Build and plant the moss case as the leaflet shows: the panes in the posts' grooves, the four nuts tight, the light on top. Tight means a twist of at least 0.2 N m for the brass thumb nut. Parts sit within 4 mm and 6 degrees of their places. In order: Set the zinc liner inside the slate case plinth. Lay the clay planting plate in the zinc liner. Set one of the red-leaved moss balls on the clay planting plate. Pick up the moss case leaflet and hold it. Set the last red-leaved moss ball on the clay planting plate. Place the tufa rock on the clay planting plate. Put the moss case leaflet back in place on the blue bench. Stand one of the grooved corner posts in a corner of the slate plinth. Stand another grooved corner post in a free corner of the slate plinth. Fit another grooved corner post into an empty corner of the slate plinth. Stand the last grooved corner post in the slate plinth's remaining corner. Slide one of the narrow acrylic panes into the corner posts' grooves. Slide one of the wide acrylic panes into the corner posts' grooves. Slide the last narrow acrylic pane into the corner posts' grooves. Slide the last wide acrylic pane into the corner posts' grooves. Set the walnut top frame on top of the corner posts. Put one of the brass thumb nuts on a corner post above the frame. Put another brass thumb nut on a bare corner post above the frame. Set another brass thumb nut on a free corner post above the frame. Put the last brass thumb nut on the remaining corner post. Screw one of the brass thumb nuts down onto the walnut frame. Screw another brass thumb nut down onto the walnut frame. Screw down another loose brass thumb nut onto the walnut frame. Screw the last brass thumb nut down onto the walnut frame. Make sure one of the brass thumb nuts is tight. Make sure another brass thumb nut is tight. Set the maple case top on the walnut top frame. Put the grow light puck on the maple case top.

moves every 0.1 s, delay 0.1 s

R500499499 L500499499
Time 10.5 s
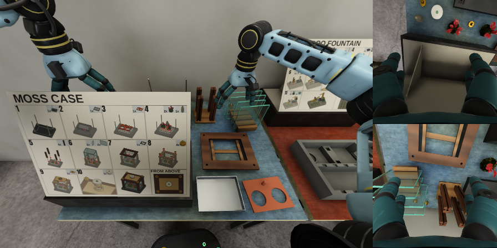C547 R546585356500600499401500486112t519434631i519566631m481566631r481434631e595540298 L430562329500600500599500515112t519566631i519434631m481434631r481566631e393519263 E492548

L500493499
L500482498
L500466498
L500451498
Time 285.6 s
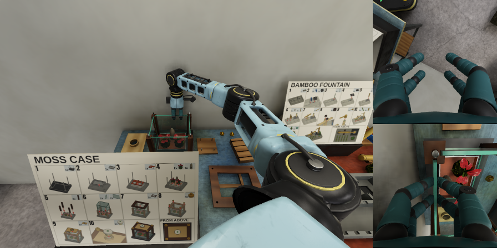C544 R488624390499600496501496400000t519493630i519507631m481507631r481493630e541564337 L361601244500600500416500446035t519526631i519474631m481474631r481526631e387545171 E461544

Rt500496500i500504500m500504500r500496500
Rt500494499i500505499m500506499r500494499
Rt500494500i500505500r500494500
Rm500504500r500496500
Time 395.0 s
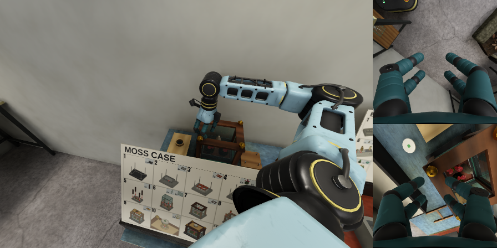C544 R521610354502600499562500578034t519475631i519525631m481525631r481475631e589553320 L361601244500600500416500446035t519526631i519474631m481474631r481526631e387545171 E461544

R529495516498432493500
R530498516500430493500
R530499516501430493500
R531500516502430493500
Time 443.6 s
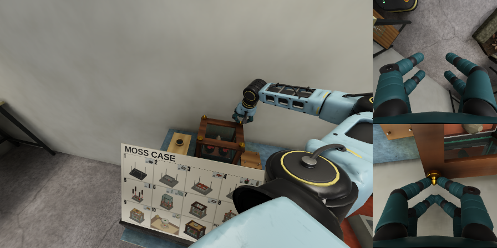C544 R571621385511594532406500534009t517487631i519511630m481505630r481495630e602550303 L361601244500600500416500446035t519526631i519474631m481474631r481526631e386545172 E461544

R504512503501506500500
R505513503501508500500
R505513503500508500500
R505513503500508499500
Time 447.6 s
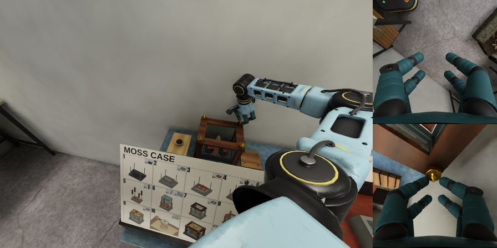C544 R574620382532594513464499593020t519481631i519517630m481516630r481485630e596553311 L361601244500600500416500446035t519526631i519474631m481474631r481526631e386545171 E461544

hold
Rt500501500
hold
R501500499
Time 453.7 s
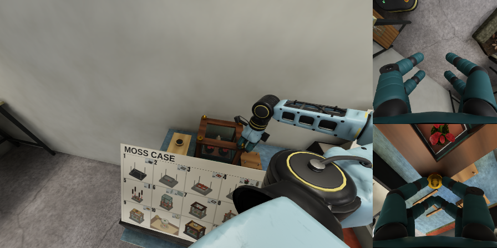C544 R565624340500600500583500556018t518483630i519518631m481505626r481495626e610549282 L361601244500600500416500446035t519526631i519474631m481474631r481526631e386545172 E461544

R488499499500577501500e499505507
R489499502500573501500e499504508
R492499502500553500500
R496499501501530500500
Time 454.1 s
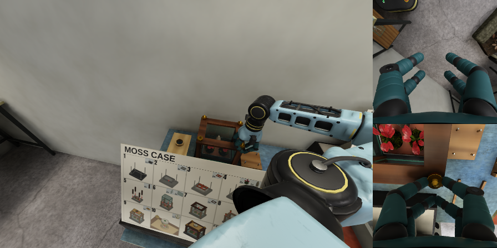C544 R561625340500600500597500475018t518483630i519518631m481505626r481495626e609551284 L361601244500600500416500446035t519526631i519474631m481474631r481526631e386545172 E461544

hold
hold
hold
hold
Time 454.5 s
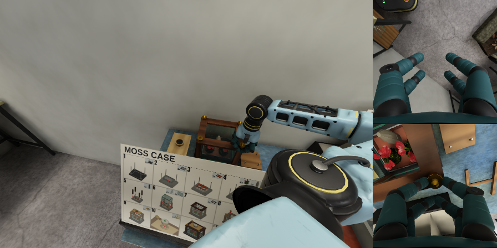C544 R559625340500600500587500450018t518483630i519518631m481505626r481495626e609551285 L361601244500600500416500446035t519526631i519474631m481474631r481526631e386545172 E461544

R502498499500494500500t500513495i500478490m500488493r500512493
R503498498500485500500t500499500i500499500m500499500r500499500
R506499497500465500500t500498500i500502500m500502500r500498500
R509499497500445500500t500497500i500504500m500503500r500497500e502497492
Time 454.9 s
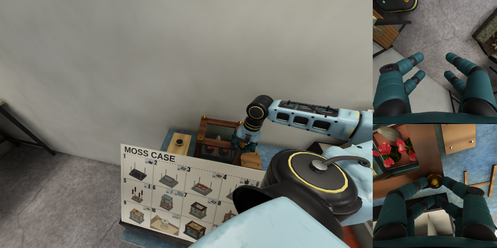C544 R560624340500600500591500459021t518481630i519519631m481506627r481493626e609551284 L361601244500600500416500446035t519526631i519474631m481474631r481526631e386545172 E461544

R512499499500431500500m500503500e502499491
R513500501500424500500e502499492
R513500503500422500500e501498495
R511500505500421500500e500497499
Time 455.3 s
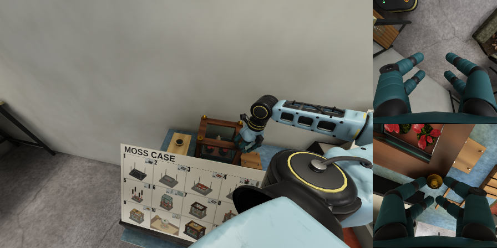C544 R563624340500600500595500532027t518479630i519522631m481509627r481491626e610550282 L361601244500600500416500446035t519526631i519474631m481474631r481526631e386545172 E461544

R510500508500421499500t500501500m500507502r500494502e500498502
R508500510500421499500t500500501m500509502r500492503e499500506
R505499511500421499500e498500509
R503499512500421500500m500504501e497500511
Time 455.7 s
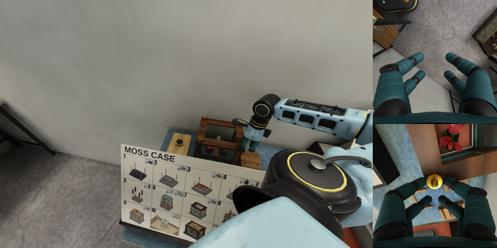C544 R566625343500600500536500593027t518479631i519522631m481515628r481486628e610549282 L361601244500600500416500446035t519526631i519474631m481474631r481526631e386545172 E461544

R500499512500421500500r500498501e497500512
R497500511500420500500e497502512
R494499510500420500500m500501501
R492500508501421500500m500502502r500497501
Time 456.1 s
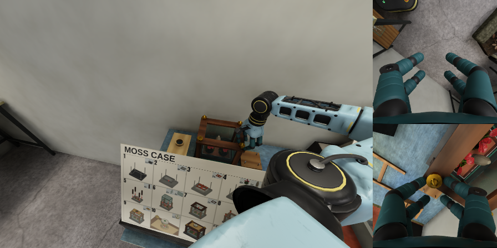C544 R566624347500600500450500587027t518479631i519522631m481517629r481483629e609549286 L361601244500600500416500446035t519526631i519474631m481474631r481526631e386545172 E461544

R490499506501421500500m500502501
R489500504501421500500e497502510
R488499501500421499500t500499500m500502501r500498501e497503510
R487499499500421499500r500498501e498503508
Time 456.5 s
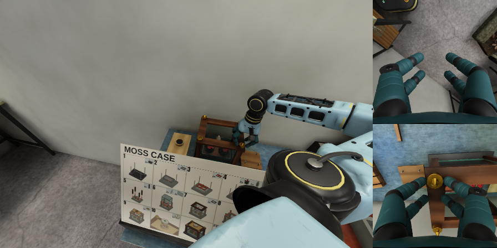C544 R563624349500600500401500516027t518479631i519522631m481519630r481481630e608549289 L361601244500600500416500446035t519526631i519474631m481474631r481526631e386545172 E461544

R488499495500421499500e498500506
R489500493500421500500m500501500r500498500e500499502
R491500490500421500500m500501500e500499500
R493500488500421500500e501498497
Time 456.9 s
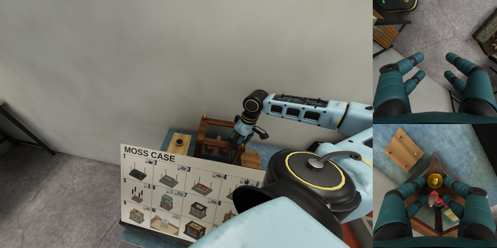C544 R559624348500600500425500433028t518478631i519522631m481521631r481479631e607550291 L361601244500600500416500446035t519526631i519474631m481474631r481526631e386545172 E461544

R496499487500421500500e502498494
R498499486500421500500e502497493
R501499487500421500500e502496492
R503500488500425500500e502496492
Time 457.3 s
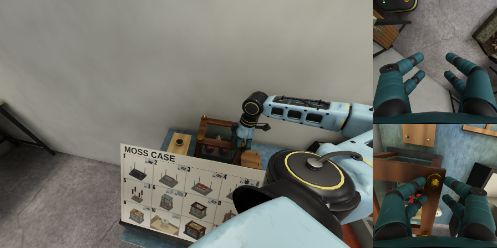C544 R557624344500600500504500400028t518478631i519522631m481522631r481478631e608549290 L361601244500600500416500446035t519526631i519474631m481474631r481526631e386545172 E461544

R504500491500445500500
R503500495500469500500
hold
hold
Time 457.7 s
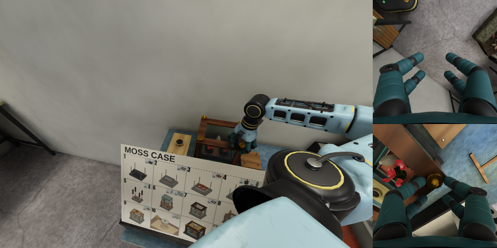C544 R558625342500600500559500419028t518478631i519522631m481522631r481478631e608548288 L361601244500600500416500446035t519526631i519474631m481474631r481526631e386545172 E461544

hold
hold
R500499499500502500500t500506500i500494500m500495500r500504500
R499499499500504500500
R499500500500508500500t500506500m500495500r500504500
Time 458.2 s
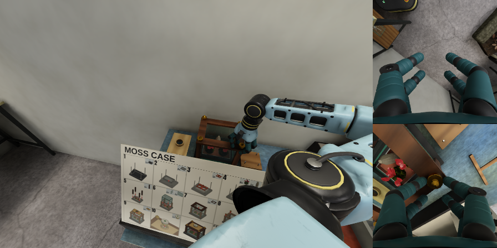C544 R558625342500600500559500419024t518480631i519520631m481520631r481479631e608548288 L361601244500600500416500446035t519526631i519474631m481474631r481526631e386545172 E461544

R499500500500513500500t500500499i500500499m500495500r500504500
R499500502500521500500m500496500r500504500
R498500503500531500500r500504500
R498500507500546500500t500507498i500490497m500493497r500507498e499504506
